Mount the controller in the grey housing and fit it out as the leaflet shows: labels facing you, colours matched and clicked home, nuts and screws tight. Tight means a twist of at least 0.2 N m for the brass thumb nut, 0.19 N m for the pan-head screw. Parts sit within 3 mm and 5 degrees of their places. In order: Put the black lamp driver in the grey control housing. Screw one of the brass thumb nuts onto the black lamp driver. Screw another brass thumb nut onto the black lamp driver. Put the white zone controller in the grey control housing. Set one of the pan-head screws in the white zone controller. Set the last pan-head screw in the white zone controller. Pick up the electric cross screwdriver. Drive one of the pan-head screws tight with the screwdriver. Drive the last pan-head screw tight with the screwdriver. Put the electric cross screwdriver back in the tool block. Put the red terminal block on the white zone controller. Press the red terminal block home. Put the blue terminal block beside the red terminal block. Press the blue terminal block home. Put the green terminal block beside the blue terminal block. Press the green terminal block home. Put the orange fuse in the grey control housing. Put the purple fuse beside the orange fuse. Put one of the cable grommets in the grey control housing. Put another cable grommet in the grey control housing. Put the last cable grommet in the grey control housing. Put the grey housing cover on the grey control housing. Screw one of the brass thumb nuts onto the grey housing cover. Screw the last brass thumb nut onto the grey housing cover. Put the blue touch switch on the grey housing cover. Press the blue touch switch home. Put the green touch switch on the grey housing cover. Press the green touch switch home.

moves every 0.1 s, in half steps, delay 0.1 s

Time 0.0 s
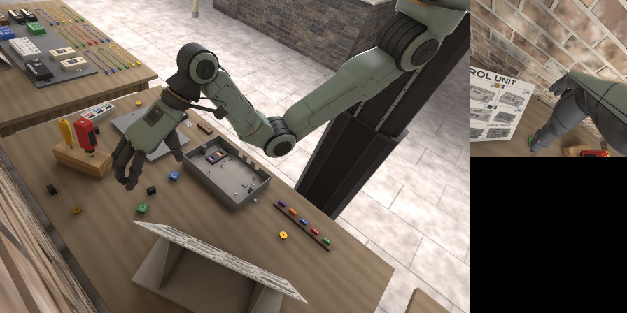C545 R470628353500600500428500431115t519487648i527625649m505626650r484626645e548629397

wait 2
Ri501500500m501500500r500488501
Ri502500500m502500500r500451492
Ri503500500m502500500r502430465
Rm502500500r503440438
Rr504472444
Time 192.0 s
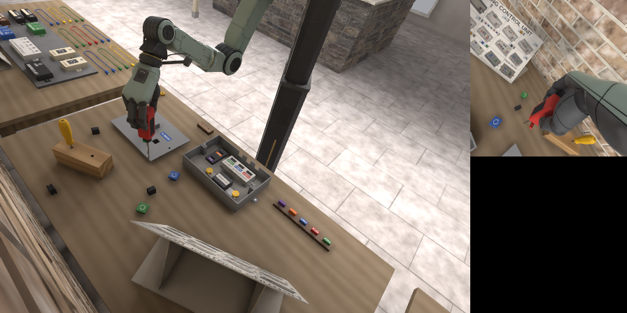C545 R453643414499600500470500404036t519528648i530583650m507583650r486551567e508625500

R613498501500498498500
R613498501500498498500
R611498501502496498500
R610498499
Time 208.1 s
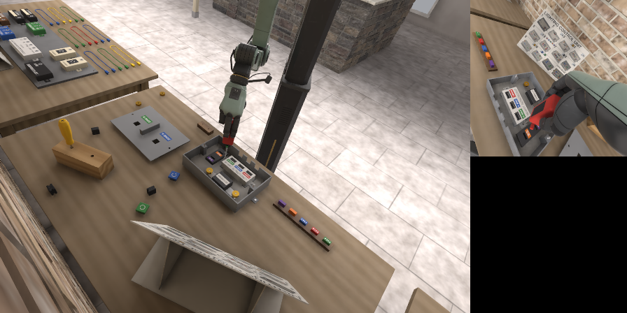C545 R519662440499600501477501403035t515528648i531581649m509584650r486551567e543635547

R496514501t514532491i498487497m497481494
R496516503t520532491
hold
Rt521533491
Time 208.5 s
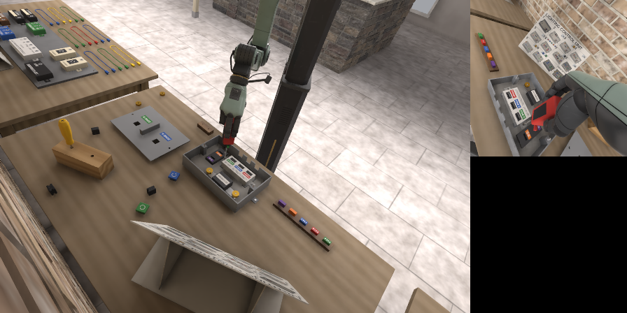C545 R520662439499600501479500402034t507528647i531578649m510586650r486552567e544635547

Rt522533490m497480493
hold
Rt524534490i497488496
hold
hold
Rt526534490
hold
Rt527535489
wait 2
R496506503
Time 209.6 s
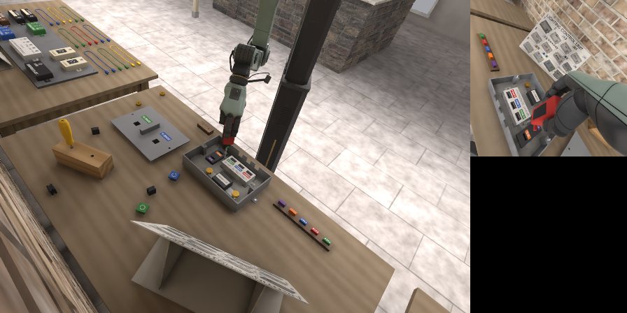C545 R520662439499600501480500402034t509528647i531578649m510585650r486551567e544635547

R496498503
R496492501
R498488502
R498486502500504500500
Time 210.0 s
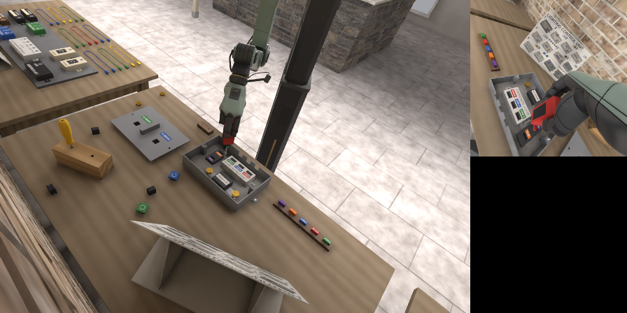C545 R520662439499600502481502402035t509528647i531578649m510586650r486551567e543635546

R498486500500498502500t526535489i497487496m496479492
R498486500500494502500
R498484500500488500500
R498484500500486500500t511533490i498487496m499482494
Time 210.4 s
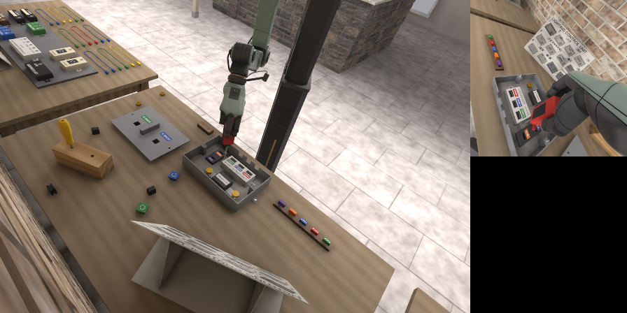C545 R519662440499600502489502401036t512527648i530579649m508585650r486551567e544635546

R498484500498484502500
R500486502498484502500
R500486502500482500500
R501490504502480500500
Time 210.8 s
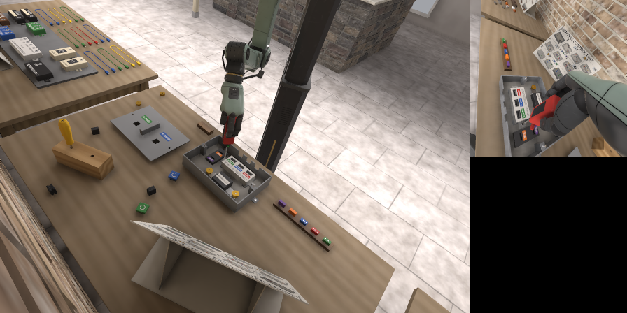C545 R519660439499600500504500400036t516527648i530581650m508583650r486551567e544636544

R500502502502480500500
R500502500502480500500
R500500500500480500500t504533490i499484495
R500498502500488500500
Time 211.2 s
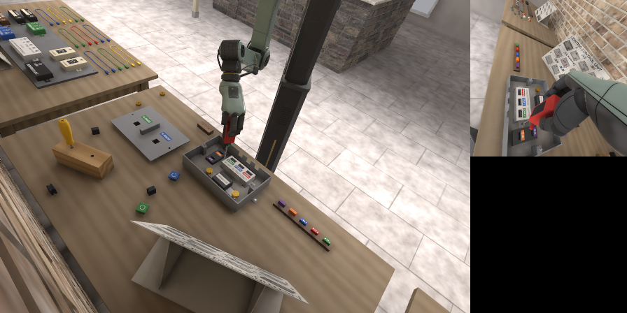C545 R519660440499600501520501402036t517527648i530581650m508583650r486551567e543636540

hold
hold
hold
R498464498
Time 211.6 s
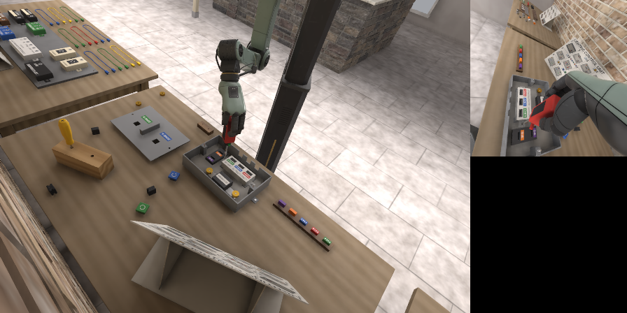C545 R519660440499600501524501403036t517527648i531581650m508583650r486551567e542636539

R489432496
R459424490500506500500t503533490
R429436484500510500500
R410458478502512502500
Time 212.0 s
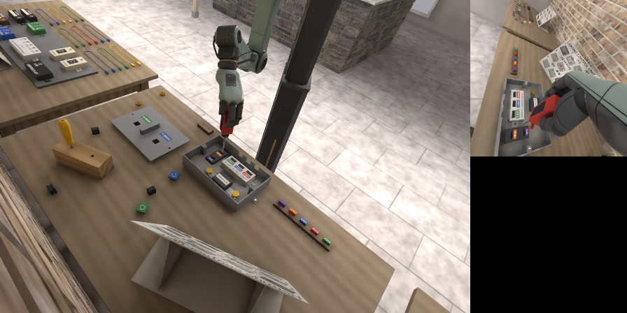C545 R513647439499600500521501402036t516527648i531581650m509583650r486551567e539636532

R399480476502514502500
R397490475500516500500
R397494477500516502500
R397498477500514502500
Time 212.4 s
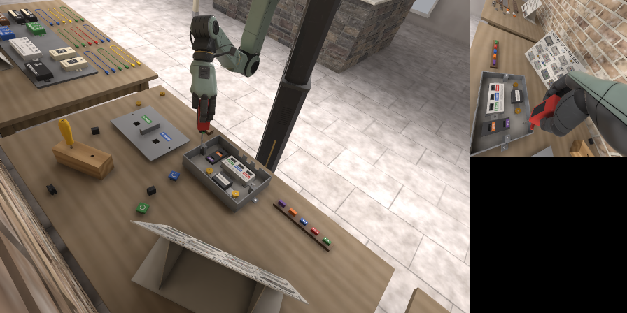C545 R491643433499600501510501401036t516527648i531581650m509584650r486551567e529635519

R395498475498514502500
R395498475498516502500
R397498475501516504500
R397498477501514504500
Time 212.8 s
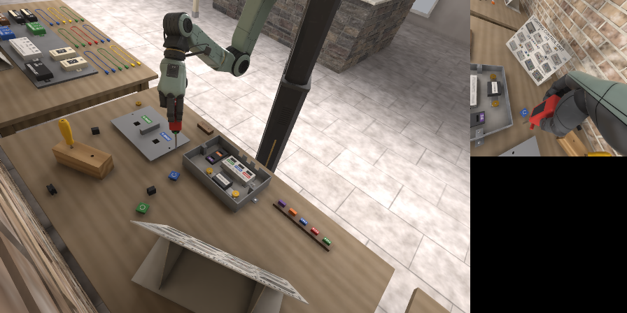C545 R468643428499600502499502400036t516527648i531581650m509584650r486551567e517631510

R397496477498514502500
R397496477498516502500
R395496475499516504500
R395498475499514504500
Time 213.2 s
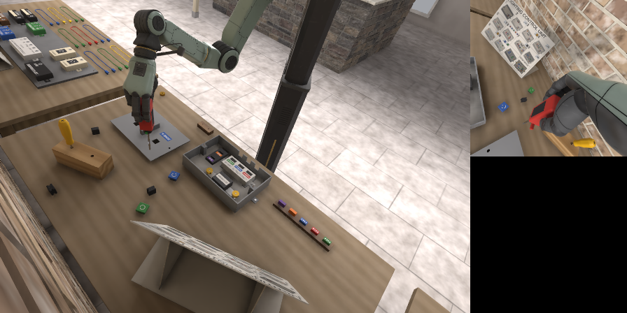C545 R445643423499600502488502401036t516527648i531581650m509584650r486551567e504625503

R397498475498514502500
R397496475498516502500
R397496477499516504500
R399500478499516504500
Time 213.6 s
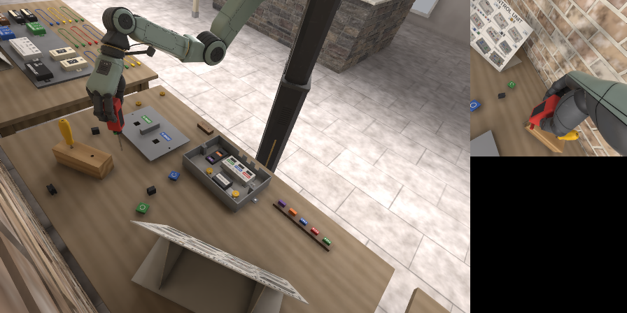C545 R421643418499600502477502403036t516527648i531581650m509584650r486551567e491616496

R405502477499514504500t503532490m499484494
R424506481499512504500
R446510487496508503500
R472506494496504503500
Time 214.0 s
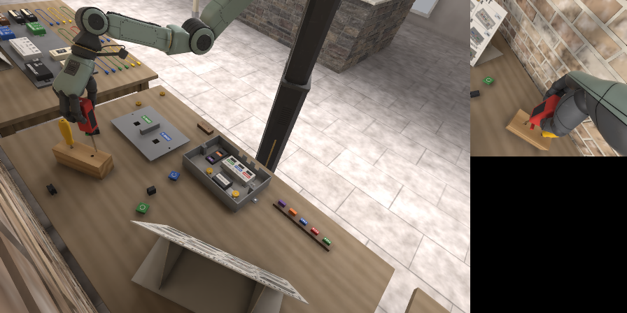C545 R402645414499600503468502405035t515527648i531581650m509584650r486551567e479604491

hold
hold
hold
R500498498500500502500
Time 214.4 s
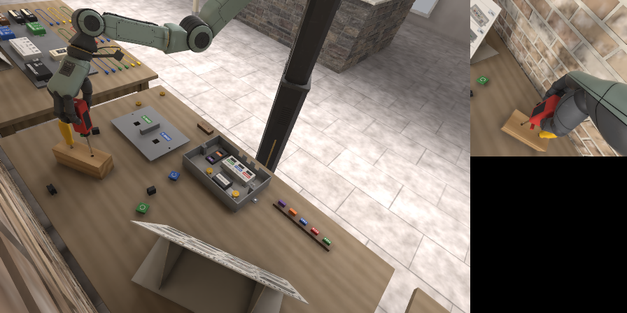C545 R400645414498600502467501406035t515528648i531581650m509584650r486551567e477603491

hold
hold
R502496502
hold
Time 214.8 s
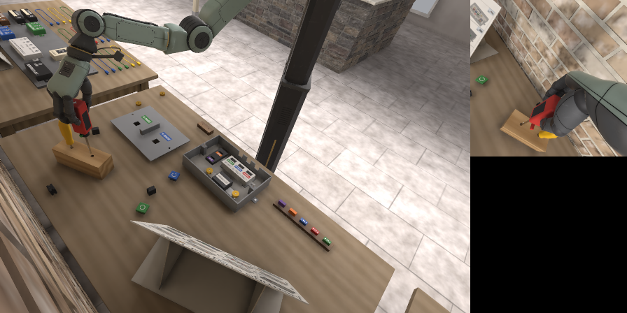C545 R400646413497600502467501406035t515528648i531581650m509584650r486551567e477603490

hold
R502514500
R502532502
R502538502
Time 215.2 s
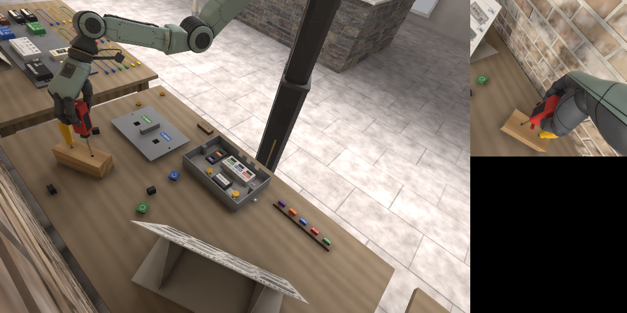C545 R400648414497600502467501406035t515528648i531581650m509584650r486551567e477603491

R500534502
R502536502
R502536502
R500534500498500502500
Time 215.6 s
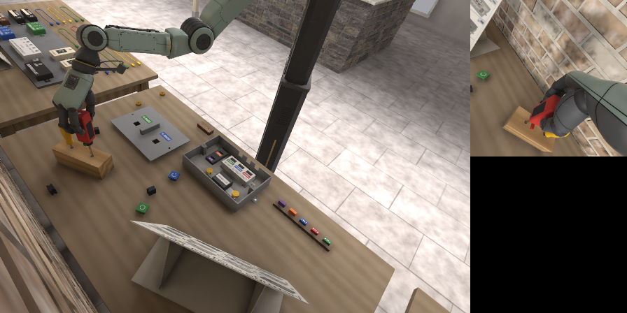C545 R400657414497600502467501406035t515527648i531581650m509584650r486551567e478604491

R500532500
R500524502
R500516502
hold
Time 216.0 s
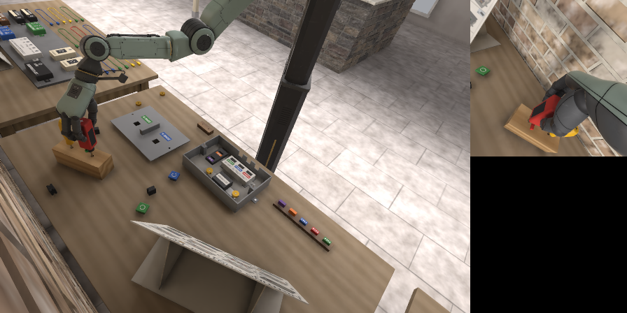C545 R400664414497600501467500406035t515527648i531581650m509584650r486551567e479605492

R502500500
R502498500
hold
R500500500t503525494i498489497m500488496
Rt501508499i499496499m500496499
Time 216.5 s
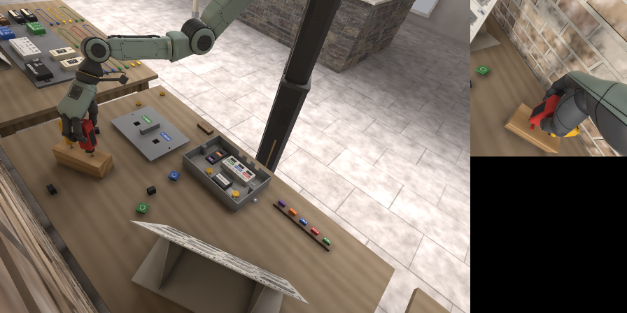C545 R400664414496600501467500406035t515527648i531581649m509584650r486551567e479605492

R500498502t500499500i500501500m499500500
Rm499501500
Ri500501500m500501500
Rt500500499i500501500m500501500
Rt500498500i500503500m500503500
